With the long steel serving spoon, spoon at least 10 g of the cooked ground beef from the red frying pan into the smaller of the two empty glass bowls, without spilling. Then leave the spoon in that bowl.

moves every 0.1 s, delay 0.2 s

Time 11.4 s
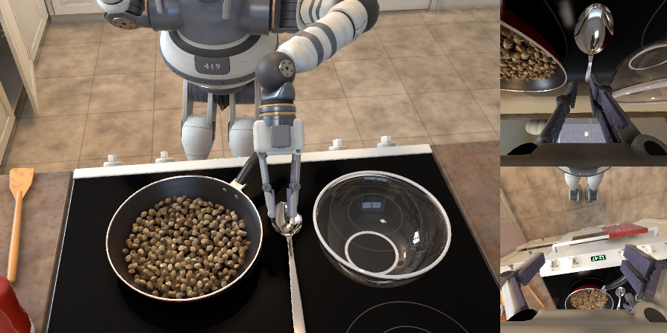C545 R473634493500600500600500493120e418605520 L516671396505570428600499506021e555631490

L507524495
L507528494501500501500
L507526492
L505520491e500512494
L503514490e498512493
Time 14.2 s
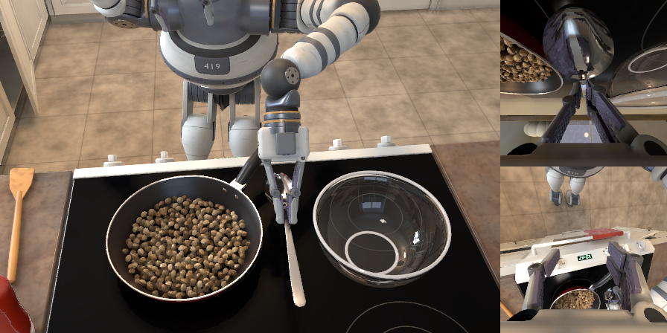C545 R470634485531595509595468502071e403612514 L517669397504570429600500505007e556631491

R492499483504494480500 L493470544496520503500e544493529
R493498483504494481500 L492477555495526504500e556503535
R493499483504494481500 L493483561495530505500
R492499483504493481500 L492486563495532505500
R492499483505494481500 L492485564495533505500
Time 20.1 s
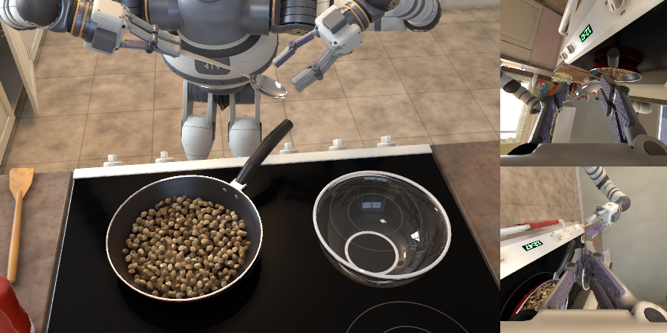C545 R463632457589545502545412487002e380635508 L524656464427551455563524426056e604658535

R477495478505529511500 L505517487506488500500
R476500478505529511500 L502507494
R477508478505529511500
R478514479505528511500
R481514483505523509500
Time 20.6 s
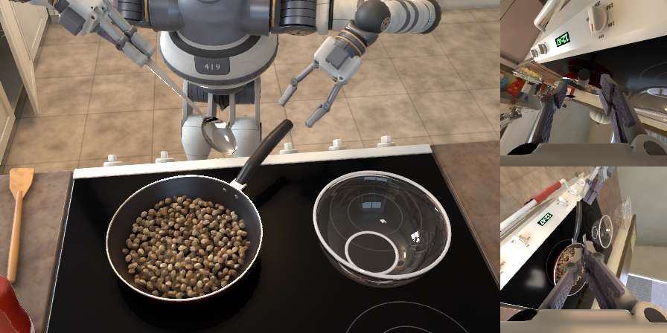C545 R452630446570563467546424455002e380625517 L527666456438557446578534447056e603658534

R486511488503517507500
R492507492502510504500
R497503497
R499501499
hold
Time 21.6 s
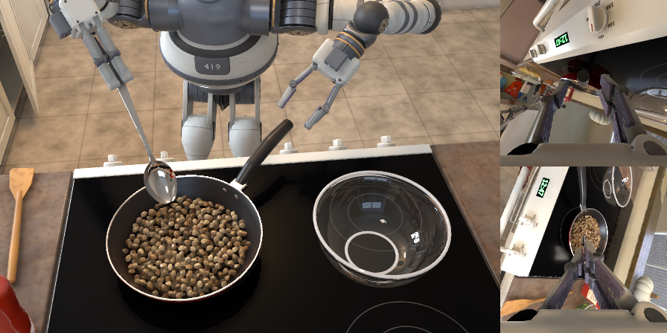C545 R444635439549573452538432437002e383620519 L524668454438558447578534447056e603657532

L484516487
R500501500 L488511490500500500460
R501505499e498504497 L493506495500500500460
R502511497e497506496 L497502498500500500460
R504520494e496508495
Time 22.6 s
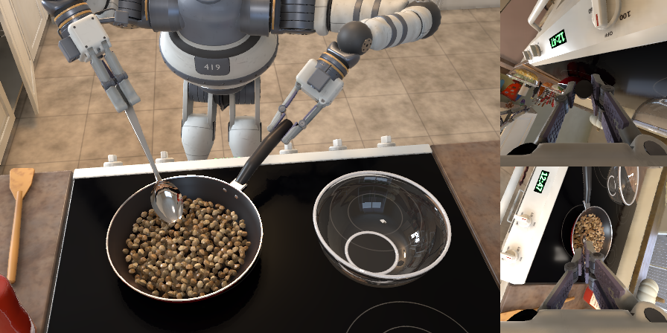C545 R447647435550571451538431438002e381625516 L518674449438558447577534447025e601656525

R514510478498500499500
R515508475497500499500
R515506475497500498500
R516506475497500498500 L500500500500500500500
R516506475497501498500
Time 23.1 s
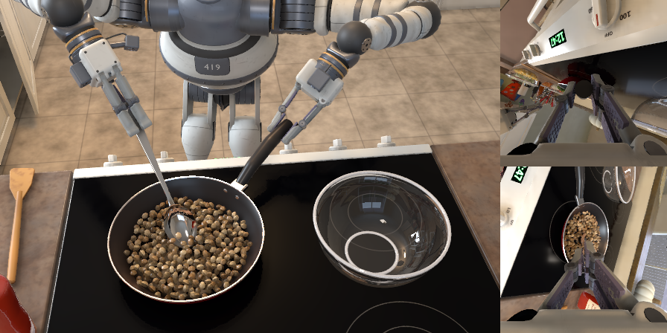C545 R454651423553567448536427442002e387627509 L518674449438558447578534447025e601656525

R516507475497501499500
R514507476497501498500
R511507479495501498500e510511487
R506509487494501497500
R502511495492500496500
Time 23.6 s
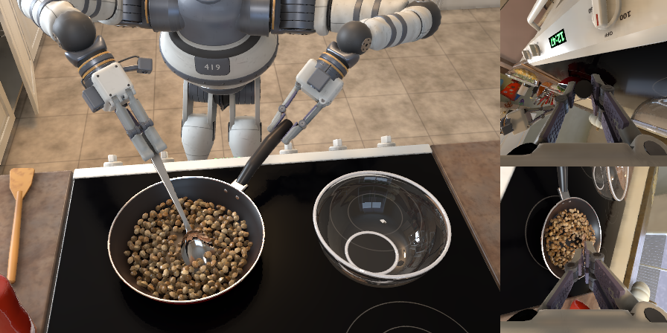C545 R461654413554563444533423445002e395631502 L518674449439558447578534447025e601656525

R499514502492500495500
R497514505492500495500
R497514505492500494500
R497514505492500495500
R497514503491500495500
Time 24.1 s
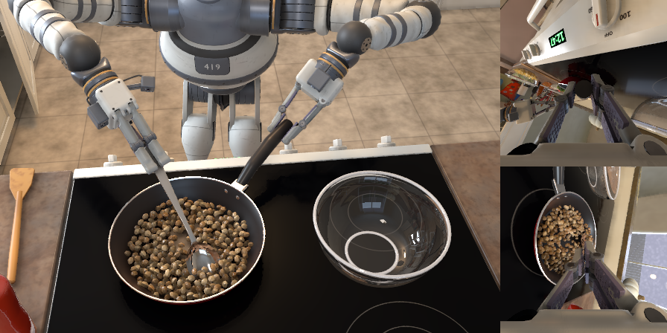C545 R460661413559549436526413457002e386635504 L518674449439558447578534447025e601656526

R498513504491500495500
R499512503492500495500
R500511505493499495500
R502512508493498495500e517472507
R496510509492499495500e527463508
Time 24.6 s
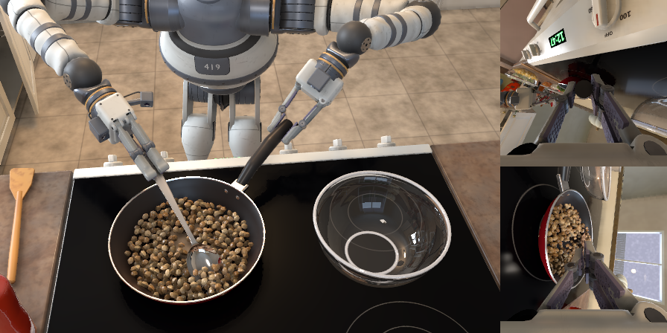C545 R460668415563533430517406471002e383633507 L518674449439558447578534447025e601656526

R491505510492501496500
R488502511492502496500
R488499515493501496500
R488494518493500496500
R488488521493500496500
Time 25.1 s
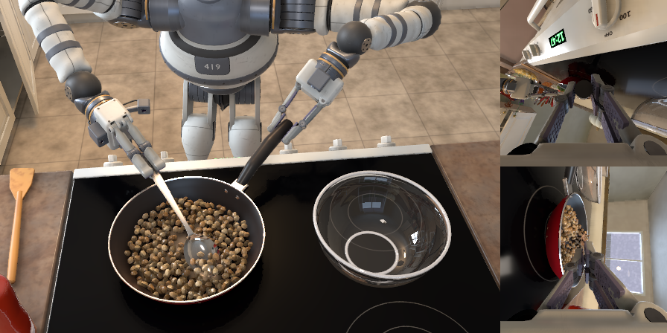C545 R456670421565519426510402483002e389623512 L518674449439558447578534447025e601656526

R488486521493500495500
R490487517494499496500
R493489512495499497500
R497494507
R499497503498500499500
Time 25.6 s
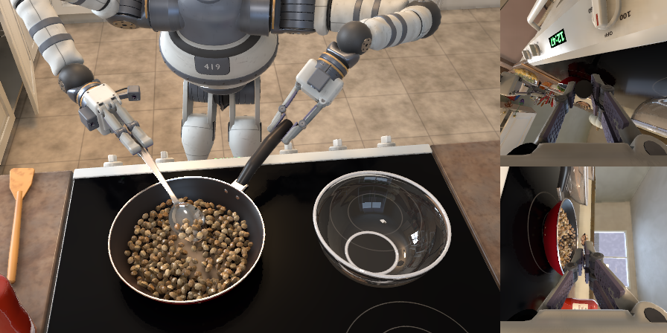C545 R450664430566508425504400493002e381622519 L518674449438558447578534447025e601656526

hold
hold
hold
hold
R500500500499500499500
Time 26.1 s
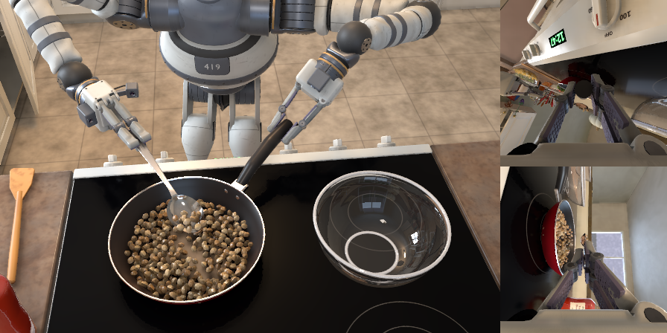C545 R450664430566506425503400494002e381622519 L518674449438558447578534447025e601656526

R501500499
R505499499
R510498499500499500500
R518497500
R526497499500498500500
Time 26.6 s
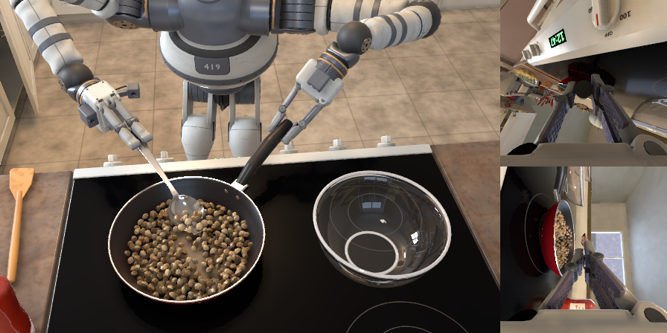C545 R452663430566506425503400495002e382622518 L518674449438558447578534447025e601656526

R535495499499498499500
R541494498499497499500e532490486
R547493498499497499500e537489486
R549493498499497500500
R550493498500497500500
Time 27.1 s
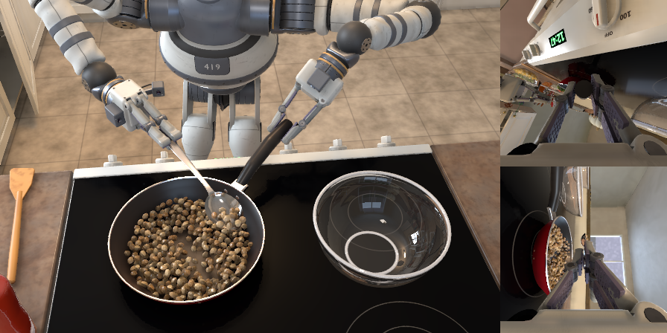C545 R469661429569505428503400495002e395617512 L518674449438558447578534447025e601656526

R549493498500496500500
R549493498
R549494498499497499500
R550493498499497499500e538502492
R549493497499496499500e537504493
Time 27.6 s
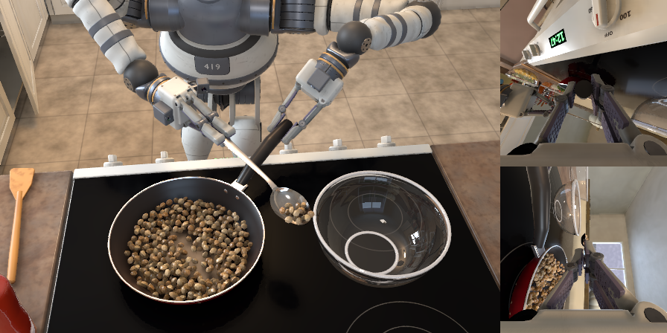C545 R494658428572506431503400495002e414616507 L518674449438558447578534447025e601656526

R548493498499497499500
R545493498499497499500
R540494498
R531495498499498500500
R522496499
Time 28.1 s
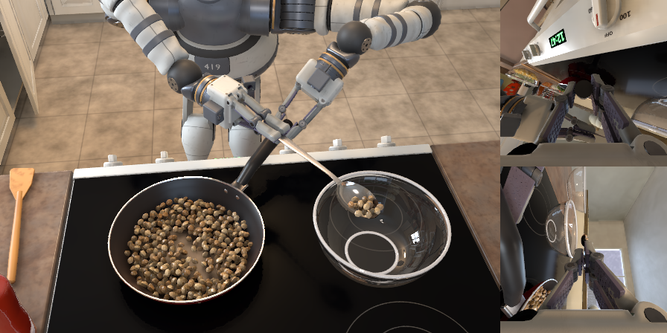C545 R517655427576505435503400495002e431619504 L518674449438558447578534447025e601656525

R514497499
R507498499500499499500
hold
hold
hold
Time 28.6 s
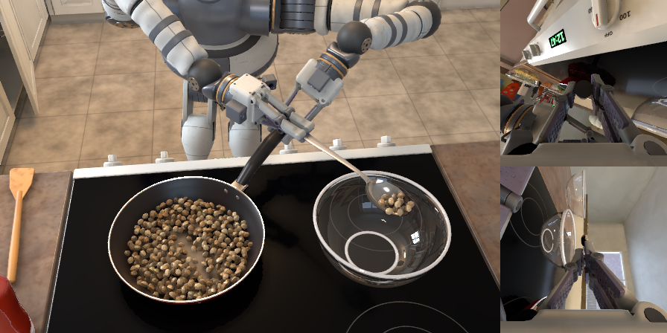C545 R524654426577506437503400495002e435621503 L518674449438558447578534447025e601656526

hold
hold
R500501499500500503500
R501503499501500506500
R501505498502499511500
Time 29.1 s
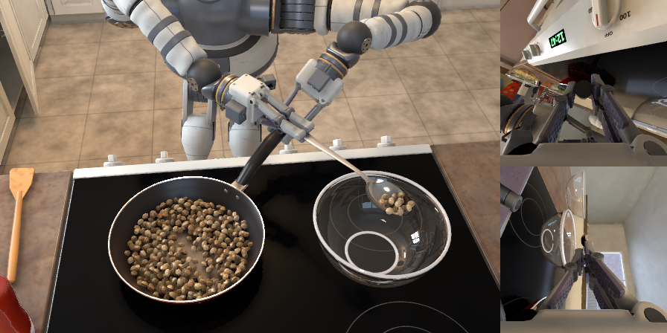C545 R524654426577507437504400495002e435621503 L518674449438558447578534447025e601656526

R501507497501498516500
R500506496497496521500
R500504497491494524500
R499501497484491526500
R499499497480488529500
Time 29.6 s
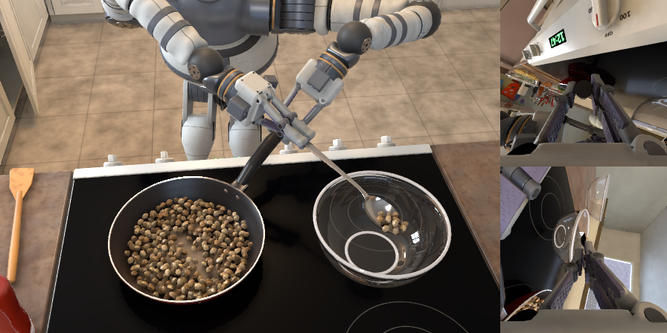C545 R525657425575529440534406498002e434620503 L518674449438558447578534447025e601656526

R498498496478487530500
R498497496477487530500
R499497497475487529500
R500498497474486530500
R501497498473485531500
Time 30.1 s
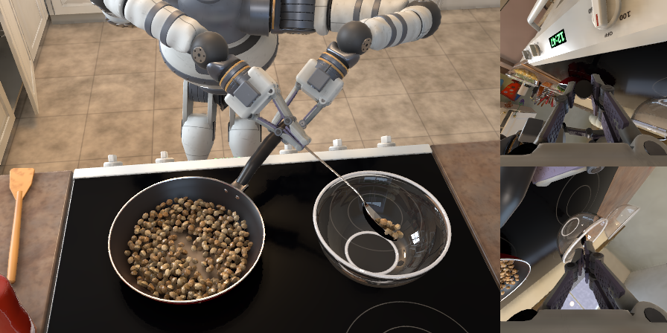C545 R524657423568544442571442539002e432625499 L518674449438558447578534447025e601656526

R500497498473484532500
R501497499472484531500
R500497499474485529500e509498502
R500497499479489523500
R500498500487493515500
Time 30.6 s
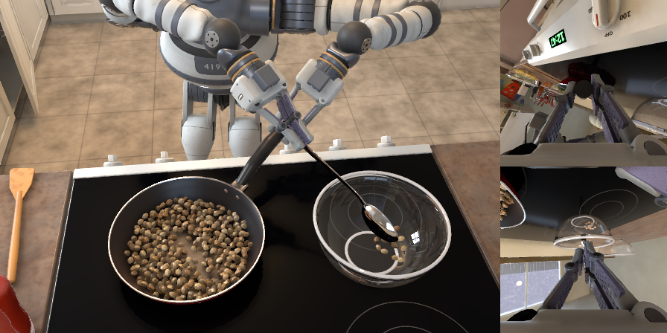C545 R524656422558551436570508571002e437625500 L518674449438558447578534447025e601656525

R500498500496498503500
R500498500506503493500
R499497501517509479500
R499495502525514467500
R499493503530518460500
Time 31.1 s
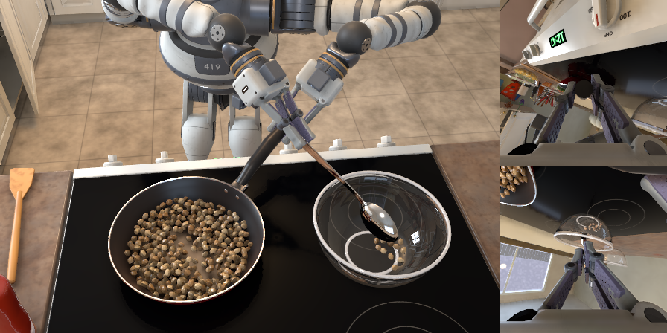C545 R524654423559550437572502569002e437625500 L518674449438558447578534447025e601656526

R499491503533519458500e485498499
R500487504535519457500
R500483504535518458500
R499479505534518459500
R495478506531517463500
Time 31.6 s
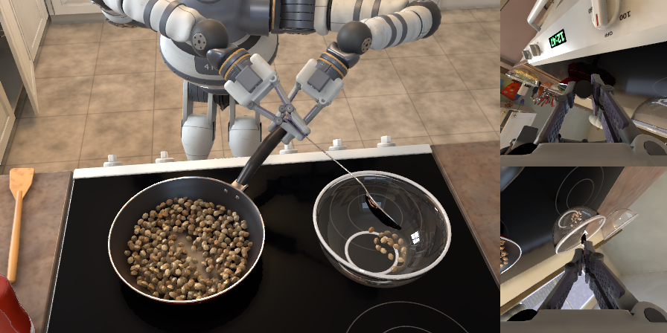C545 R524649424571539441563428529002e430623501 L518674449438558447578534447025e601656526

R482478509527515473500
R467479513522512485500
R454480516517509496500
R446482518514507502500
R443483518512505505500e456490518
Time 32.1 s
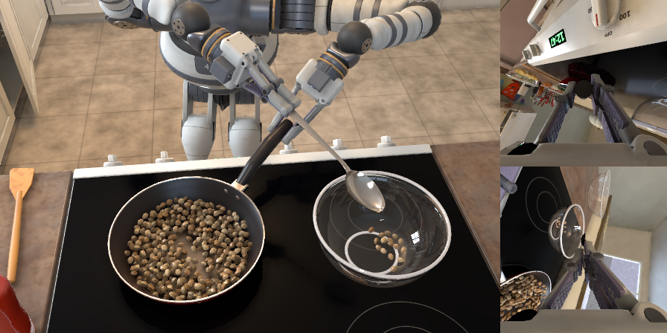C545 R512639429570536439530407480002e422612510 L518674449438558447578534447025e601656526

R442484517512505506500
R443485515512505507500e462499513
R443484515512505507500e464505509
R442484513512505506500e466510504
R443487511512505506500e471513500
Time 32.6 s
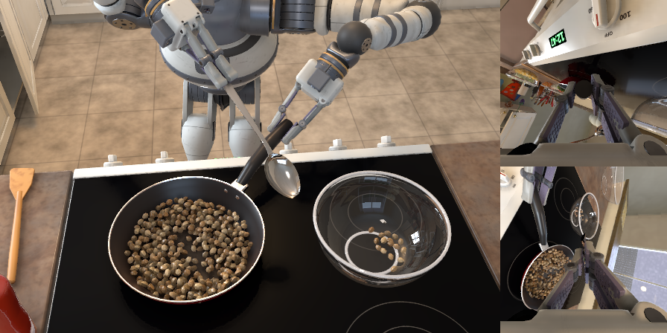C545 R484631438561555443535417457002e402609518 L518674449438558447578534447025e601656526

R444488510511505506500e475514497
R448493509511505506500e480513497
R459506506508504505500
R473519503505502503500
R487526501503501502500
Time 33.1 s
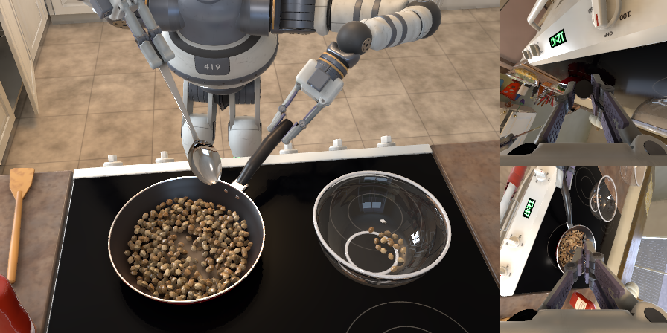C545 R459626443551570450537430439002e390615518 L518674449438558447578534447025e601656526

R494522501
R499513500
hold
hold
hold
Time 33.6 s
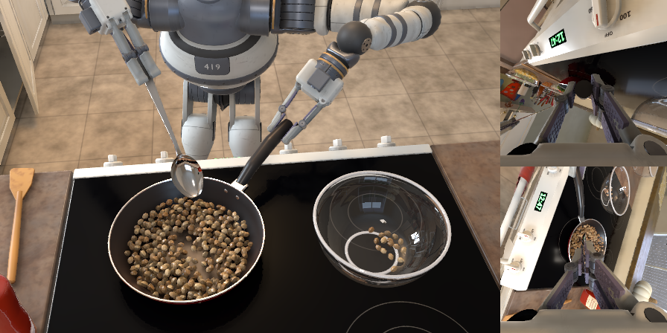C545 R456635443549572452538432437002e386618519 L518674449438558447578534447025e601656526

R501505498
R502512496
R503520493500499500500
R504525492
R505526490499499500500
R507523489498500499500e499509491
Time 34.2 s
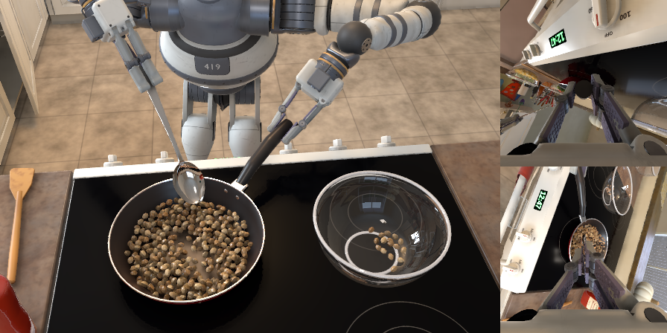C545 R457641441549572452538432437002e386619517 L518674449438558447578534447025e601656526

R509517485497500498500e503509488
R511513481497500498500e508507486
R514510478498500498500e513506484
R516508476498500498500
R516508475497500498500
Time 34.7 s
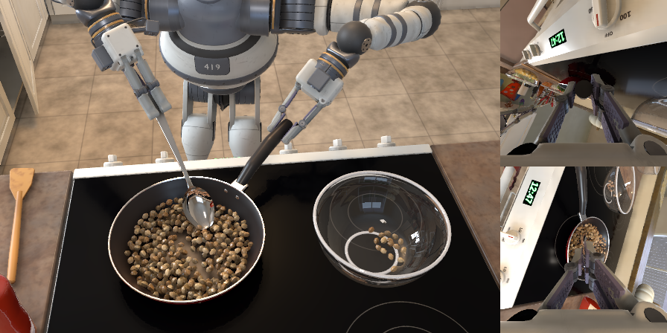C545 R461650434551569448537428441002e388623512 L518674449438558447578534447025e601656526

R516508474497500498500
R515508476496500498500
R513508479496500498500
R508510486494500497500
R503512493493501496500
